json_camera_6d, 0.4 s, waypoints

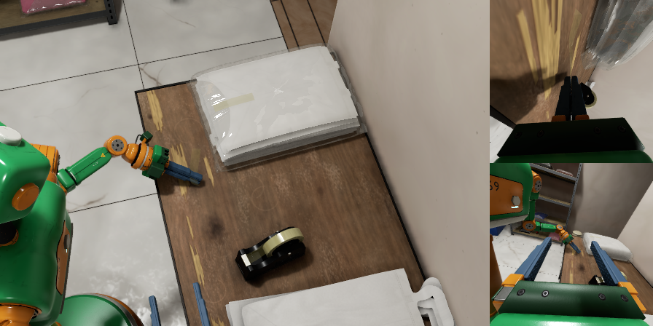R -139 266 1307, -25 -83 50, 96 -29 0, 80. L -127 40 1717, 87 36 35, 49 -71 -51, 2. Camera 1567, 3 -46 -89
{"right": {"position": [-0.139, 0.266, 1.307], "rotation": [-0.142, -0.483, -0.864, 0.957, -0.289, 0.004], "gripper": 0.080}, "left": {"position": [-0.127, 0.040, 1.717], "rotation": [-0.064, -0.610, 0.790, 0.493, -0.708, -0.506], "gripper": 0.002}}

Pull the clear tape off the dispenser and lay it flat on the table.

{"right": {"position": [-0.139, 0.266, 1.307], "rotation": [-0.143, -0.482, -0.864, 0.957, -0.289, 0.003], "gripper": 0.080}, "left": {"position": [-0.129, 0.040, 1.717], "rotation": [-0.232, -0.383, 0.894, 0.479, -0.845, -0.238], "gripper": 0.000}}
